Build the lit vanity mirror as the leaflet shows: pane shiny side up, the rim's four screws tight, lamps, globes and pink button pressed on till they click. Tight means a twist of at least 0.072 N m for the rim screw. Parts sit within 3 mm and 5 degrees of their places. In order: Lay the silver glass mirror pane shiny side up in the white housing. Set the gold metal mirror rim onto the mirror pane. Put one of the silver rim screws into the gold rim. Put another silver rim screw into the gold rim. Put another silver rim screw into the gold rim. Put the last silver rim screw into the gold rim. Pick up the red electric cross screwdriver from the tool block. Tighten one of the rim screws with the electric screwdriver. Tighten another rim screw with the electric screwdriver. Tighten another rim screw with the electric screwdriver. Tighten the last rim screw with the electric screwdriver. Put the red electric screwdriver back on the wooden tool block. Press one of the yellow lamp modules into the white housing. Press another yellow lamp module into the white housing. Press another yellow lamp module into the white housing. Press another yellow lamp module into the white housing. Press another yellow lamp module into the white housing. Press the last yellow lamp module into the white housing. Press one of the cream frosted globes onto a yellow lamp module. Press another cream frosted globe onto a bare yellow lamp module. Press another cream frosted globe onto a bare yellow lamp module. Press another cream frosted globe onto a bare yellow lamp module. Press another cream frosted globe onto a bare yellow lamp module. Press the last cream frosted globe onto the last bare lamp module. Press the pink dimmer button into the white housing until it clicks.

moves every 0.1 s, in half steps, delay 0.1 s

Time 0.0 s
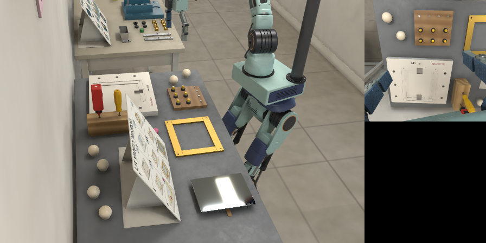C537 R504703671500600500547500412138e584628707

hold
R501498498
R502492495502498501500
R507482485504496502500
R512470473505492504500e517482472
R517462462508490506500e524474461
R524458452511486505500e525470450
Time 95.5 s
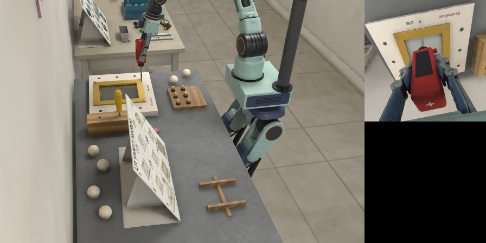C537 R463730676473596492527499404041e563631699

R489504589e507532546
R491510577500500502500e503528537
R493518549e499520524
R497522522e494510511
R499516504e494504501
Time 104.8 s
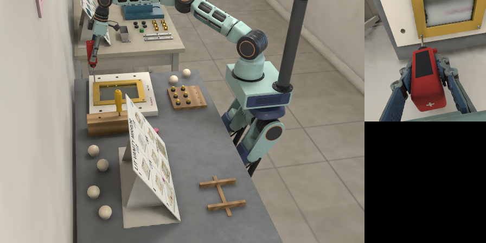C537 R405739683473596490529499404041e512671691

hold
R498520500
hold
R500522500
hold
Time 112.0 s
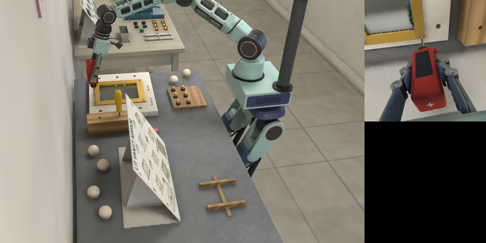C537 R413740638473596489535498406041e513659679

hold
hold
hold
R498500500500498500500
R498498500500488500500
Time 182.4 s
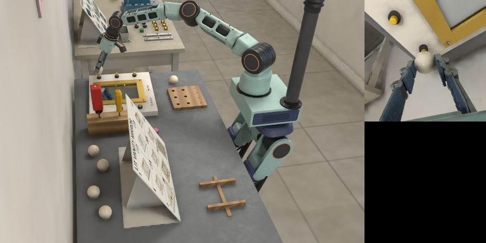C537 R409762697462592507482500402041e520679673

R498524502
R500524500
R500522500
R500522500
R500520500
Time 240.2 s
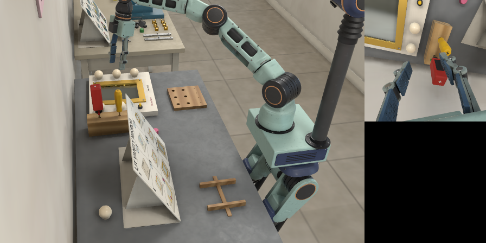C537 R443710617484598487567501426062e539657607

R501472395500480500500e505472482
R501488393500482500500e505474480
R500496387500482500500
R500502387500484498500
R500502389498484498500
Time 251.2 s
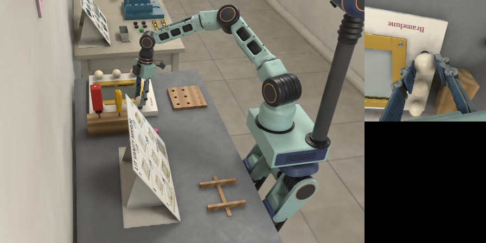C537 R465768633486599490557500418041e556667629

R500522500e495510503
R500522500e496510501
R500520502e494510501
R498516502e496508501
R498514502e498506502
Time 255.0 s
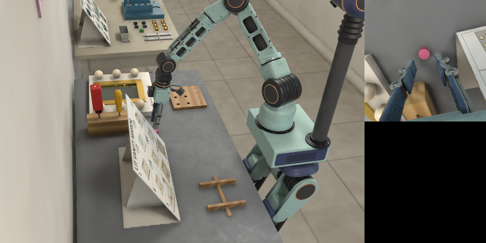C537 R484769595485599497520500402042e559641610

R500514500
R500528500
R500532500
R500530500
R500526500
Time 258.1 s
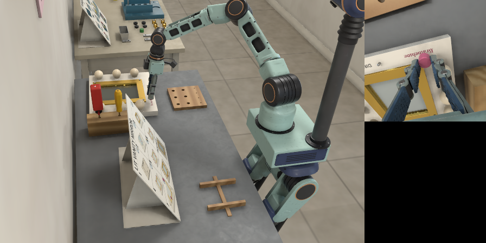C537 R475764649486599496520499402024e563663631

R484490597
R487496589
R491510561
R494524529
R497520510
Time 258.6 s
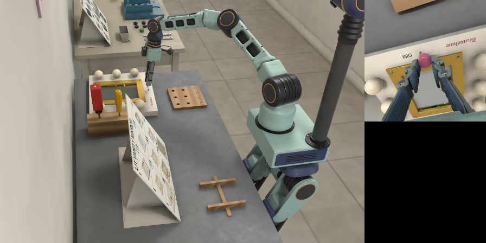C537 R471764671486599496520499402024e557675633

R500508502
hold
hold
hold
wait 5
R500512500
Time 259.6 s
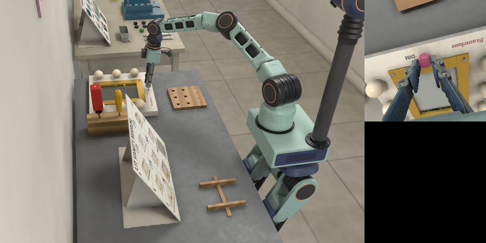C537 R471766671485599497520500402024e557675633

R500522500
R500524500
R500520500
R500520500
R500518500
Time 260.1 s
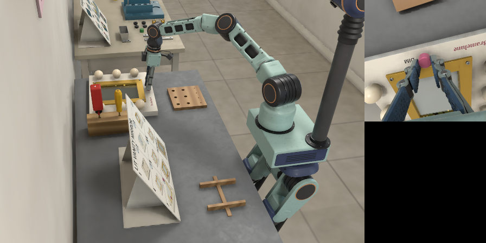C537 R471771671485599497520500402024e556678634

R500512500
hold
R500504500
R500496500e503502505
hold
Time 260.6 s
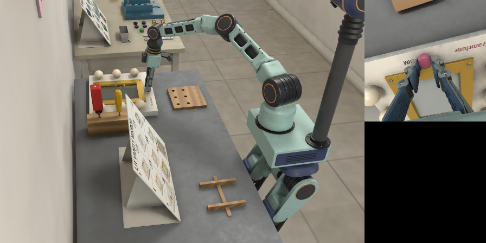C537 R471772671485599497520500402024e557678634

hold
hold
R500498500500500500514
R500500500
hold
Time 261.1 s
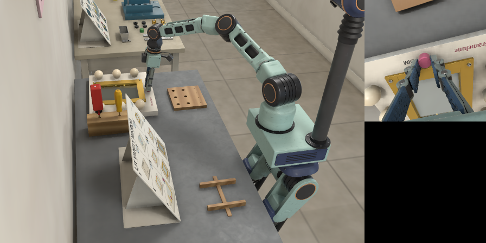C537 R471771671485599497520500402032e557678634

R500502500
hold
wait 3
R500478500
R502454500
R506434501
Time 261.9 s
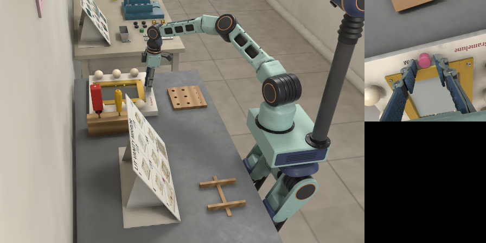C537 R471768671485599497520500402038e557675634

R516428502
R533420507
R551422509
R559428511e555452500
R557438510e551462499
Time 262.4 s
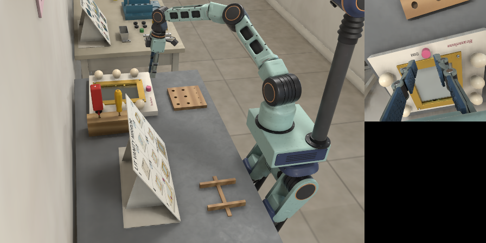C537 R479748673485599498520501402038e567662633

R545452509e538472500
R530468504e523480497
R514486504
hold
hold
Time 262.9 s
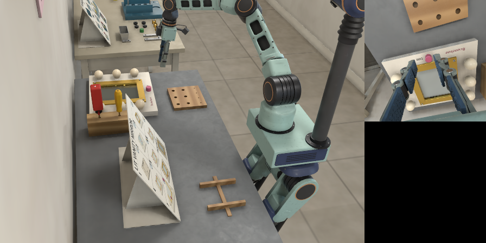C537 R488739675485599497520501402038e574657632

hold
hold
hold
hold
hold
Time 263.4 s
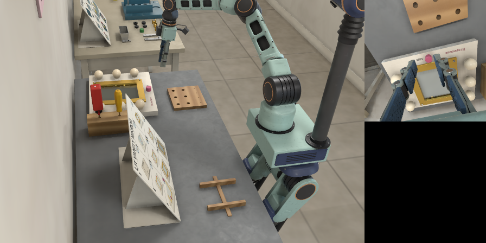C537 R488739675485599497520500402038e573657632

hold
hold
hold
hold
hold
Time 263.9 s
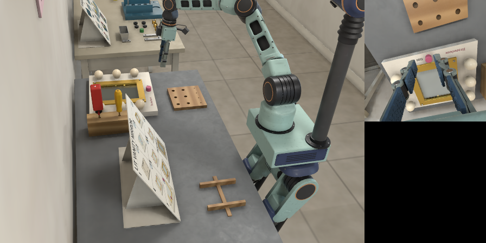C537 R488739675485599497520500402038e573657632

done
